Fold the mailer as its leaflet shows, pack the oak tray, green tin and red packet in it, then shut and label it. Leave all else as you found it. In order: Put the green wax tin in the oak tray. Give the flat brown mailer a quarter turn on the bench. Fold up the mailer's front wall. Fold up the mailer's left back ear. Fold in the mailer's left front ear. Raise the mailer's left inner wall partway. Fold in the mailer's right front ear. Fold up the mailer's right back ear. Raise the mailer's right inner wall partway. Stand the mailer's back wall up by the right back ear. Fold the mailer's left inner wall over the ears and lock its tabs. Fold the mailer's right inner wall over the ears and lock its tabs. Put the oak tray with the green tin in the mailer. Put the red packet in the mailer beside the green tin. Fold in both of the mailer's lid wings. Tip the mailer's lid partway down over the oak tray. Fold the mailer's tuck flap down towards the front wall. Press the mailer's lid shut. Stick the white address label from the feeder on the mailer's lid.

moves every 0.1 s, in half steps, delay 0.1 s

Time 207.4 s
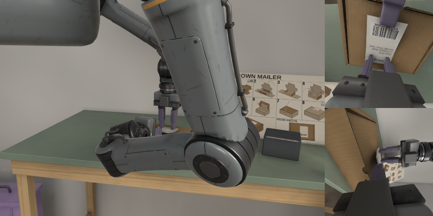C513 R499568460537524590509403522000e525537346 L507572480500600500407500538035e445463470

R502500499500500500500
hold
R500500497
R496498488
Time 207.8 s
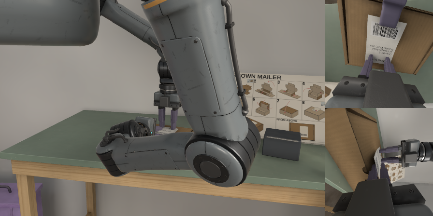C513 R499569460537524590509403522012e525537346 L507572480500600500407500538034e445463470

R491496476
R484496459502500499500
R477498446504500499500
R475502441506500498500e474520446 L499510498
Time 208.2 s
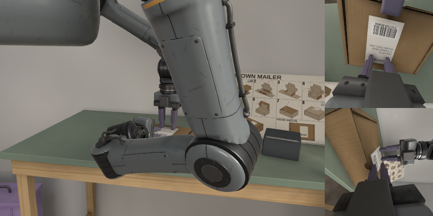C513 R497568455536524590509403522012e525538343 L507572480500600500407500538034e445463470

R479506445507500496488e461524433 L499512498
R488528466506500498500e457520444 L499516498
R498546491506500498500e463512473 L500518497
R506544511
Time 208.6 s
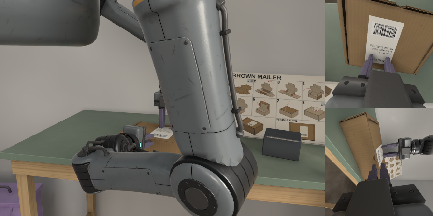C513 R493569444537519591507402518012e518542330 L508572480500600501407500538034e445463470

R510530522 L499518496
R510516525 L497516493
R509506521 L494514487
R506502511 L490512475
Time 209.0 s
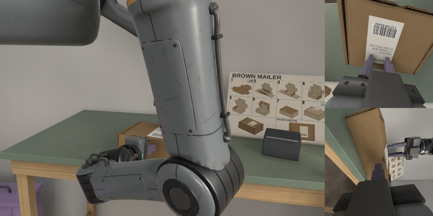C513 R494578448537517591506401516000e515543332 L508573480501600501407500538034e445463470

L485512463
L481512451
L475512441
L472512437
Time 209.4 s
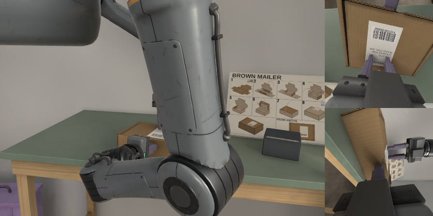C513 R495578450537517591506401516000e515543333 L506573477501600502407500538035e443462471

L472512437
L474512439
L477512444
L483510460
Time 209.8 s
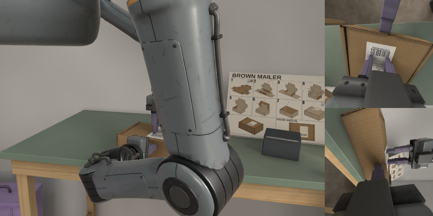C513 R495578449537517591506401516000e515543333 L501573465501600502407500538035e440462473

R503500503
hold
L494510489
R502500499500500500540 L495508491
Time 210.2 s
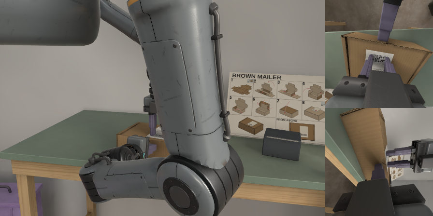C513 R495578449537517591506401516000e515543333 L500573461501600502407500538035e439462473

R495496481500500500540 L495496491
R490490462500502500540e501502489 L494478492496496501522e495480504
R497482458500500500540e514498473 L494438499494478499500
R512470467500500500540 L487406506492460496500
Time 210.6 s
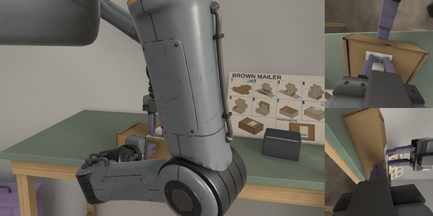C513 R494577445538517591507402516012e516543331 L499571459500600500407500537035e439460474

R524464473500500500530 L456416513491450495500
R526464479 L423442519491446495500
R529464482 L404462524491448495500
R531466485 L399470528492450494500
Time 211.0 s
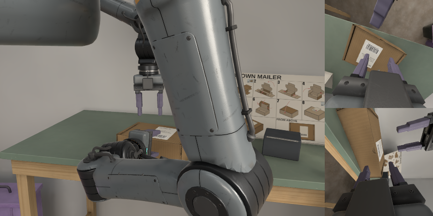C513 R498569439537518591507402516056e522541324 L489554462505600495400505502057e421452481

R531464485 L397474529492452494500e359494514
R531464485 L401478527494454492500e364494500
R526472487 L420482522495462494500
R518480490 L443486515497474497500
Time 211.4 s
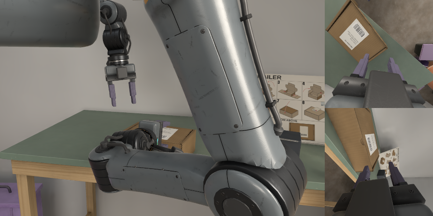C513 R504562435537518591507402516056e530538320 L470548468512599493406509468057e390451484

R510490497 L471494508499488498500
hold
R500500500
L500500500
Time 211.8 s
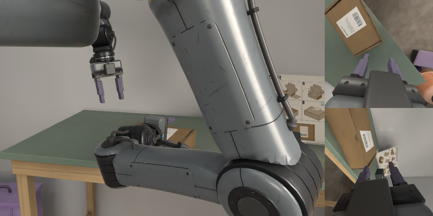C513 R507559434537517591507402516056e532537318 L459546470516598493412511453057e379452483

hold
hold
hold
hold
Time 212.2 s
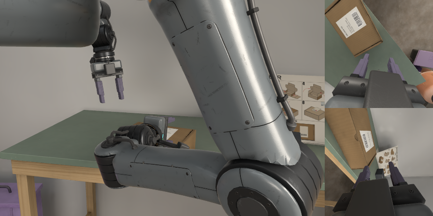C513 R507559434537517591507402516056e532537318 L459546470516598493412511453057e379452483

hold
hold
hold
hold
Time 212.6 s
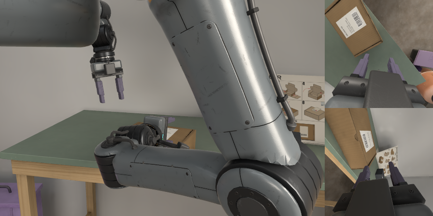C513 R507559434537517591507402516056e532537318 L459546470516598493412511453057e379452483

done
